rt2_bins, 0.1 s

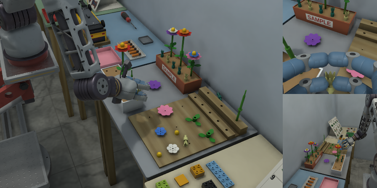R 610 -411 124, 77 36 -53, 45 -89 4, 0, tips 18 -8 130, 18 5 130, -18 11 130, -18 -10 130. Base. Camera 282 -1105 734, 33 69 -64, 90 -43 0

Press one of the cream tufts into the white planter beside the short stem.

0 120 139 127 140 113 137 255 128 128 128 128 128 128 128 128 128 128 128 128 128 128 128
